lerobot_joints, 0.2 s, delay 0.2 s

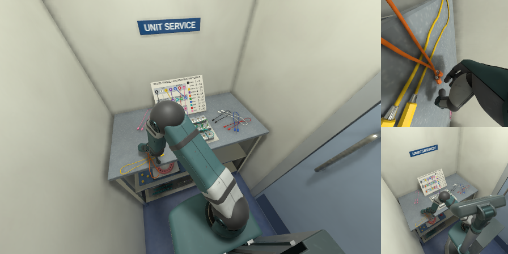R joints -29 42 118 -36 -58, 581 261 14, 66 -22 -72, 32 95 0, 11, tips 17 28 106, 17 66 108, 7 43 74. Torso joints 639. Base. Head -19 47. Camera 16 148 740, 65 -22 -73, -32 -95 0
{"j1.pos": -28.6, "j2.pos": 42.4, "j3.pos": 118.3, "j4.pos": -35.5, "j5.pos": -58.1, "grip.pos": 12, "thumb_x.pos": 17.1, "thumb_y.pos": 28.2, "thumb_z.pos": 106.1, "index_x.pos": 17.5, "index_y.pos": 65.7, "index_z.pos": 108.2, "middle_x.pos": 6.6, "middle_y.pos": 43.2, "middle_z.pos": 74.1, "t1.pos": 638.7, "forward.pos": 0.0, "left.pos": 0.0, "turn_left.pos": 0.0, "pan.pos": -18.8, "tilt.pos": 47.0}

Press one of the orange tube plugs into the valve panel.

{"j1.pos": -30.2, "j2.pos": 43.1, "j3.pos": 120.8, "j4.pos": -38.7, "j5.pos": -58.1, "grip.pos": 12, "thumb_x.pos": 17.3, "thumb_y.pos": 28.5, "thumb_z.pos": 106.0, "index_x.pos": 17.4, "index_y.pos": 65.8, "index_z.pos": 107.2, "middle_x.pos": 6.6, "middle_y.pos": 43.2, "middle_z.pos": 74.3, "t1.pos": 638.7, "forward.pos": 0.1, "left.pos": 0.0, "turn_left.pos": 0.0, "pan.pos": -18.7, "tilt.pos": 47.0}
